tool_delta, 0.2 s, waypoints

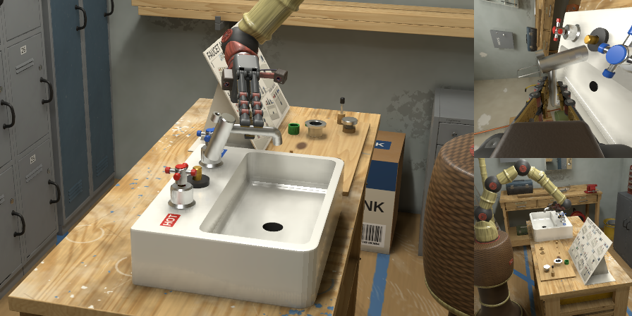R 34 515 1457, 7 35 -94, -11 93 34, 18. Base. Camera 1606, 1 37 93, 100 -2 0

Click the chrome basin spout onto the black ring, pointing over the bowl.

R522485503519518526482 B500501500
